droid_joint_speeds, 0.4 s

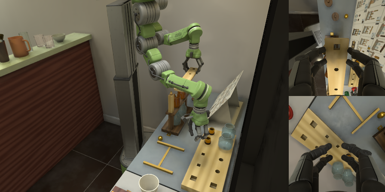R joints 46 -4 38 64 139 120 -26, 370 -502 152, 0 0 -100, -48 88 0, 24, tips 19 -20 146, 18 20 147, -18 20 146, -18 -20 147. L joints -41 -35 79 70 118 150 -39, 339 -27 294, 1 0 -100, 95 -31 1, 52, tips 18 33 146, 18 -35 146, -18 -35 147, -18 34 146. Torso joints 834. Base. Camera 310 -1341 878, -20 84 -51, 98 19 -6

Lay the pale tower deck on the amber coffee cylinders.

[0.00, 0.01, -0.01, -0.01, 0.00, 0.00, 0.01, 0.81, 0.000, 0.000, 0.000, 0.000, 0.000, 0.000, 0.000, 0.000, 0.000, 0.000, 0.000, 0.000, -0.31, -0.25, 0.25, 0.09, -0.22, 0.25, 0.11, 0.71, 0.000, 0.000, 0.000, 0.000, 0.000, 0.000, 0.000, 0.000, 0.000, 0.000, 0.000, 0.000, 0.000, 0.000, 0.000, 0.000]
